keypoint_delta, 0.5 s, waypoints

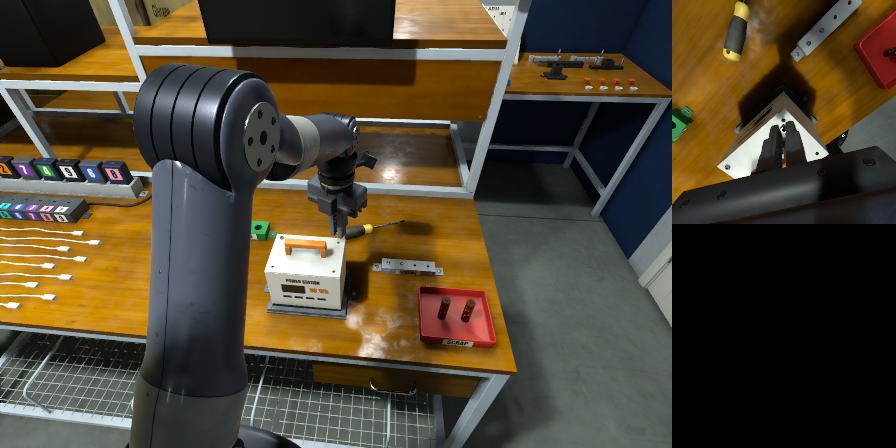R -9 537 555, 0 100 -2, 84 -1 -54, 8. Base. Camera 710, -2 68 73, 100 3 0

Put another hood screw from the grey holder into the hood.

R499516499506501495493501503 B500500500
